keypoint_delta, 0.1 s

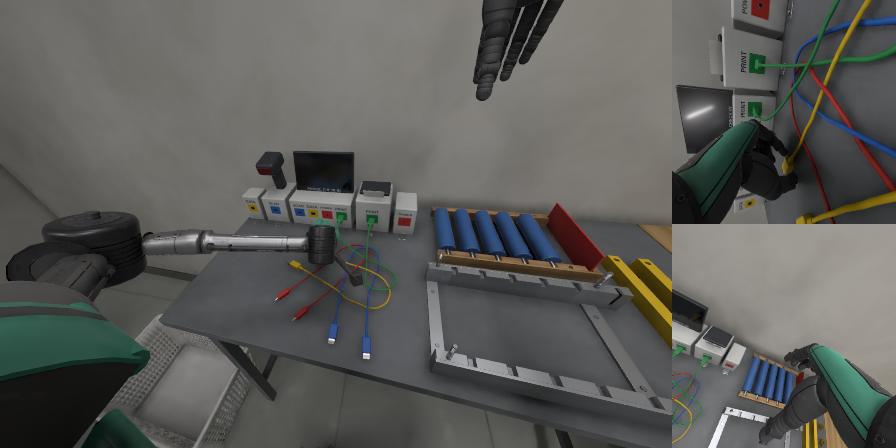R 192 54 347, 0 100 0, 44 0 90, 96, tips 15 -12 123, 21 106 124, 4 106 125, -13 107 122, -28 104 102. L -90 447 447, -55 77 34, -53 -1 -85, 16, tips 15 -26 125, 15 -69 126, 6 -44 74, -10 -40 66, -21 -39 60. Base. Head 26 30. Camera 1263, -5 63 78, 100 8 0

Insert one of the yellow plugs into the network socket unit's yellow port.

R500500500 L500505499502500505498500497t500500500i501500500m500500500r500500499l500500500 B500500500
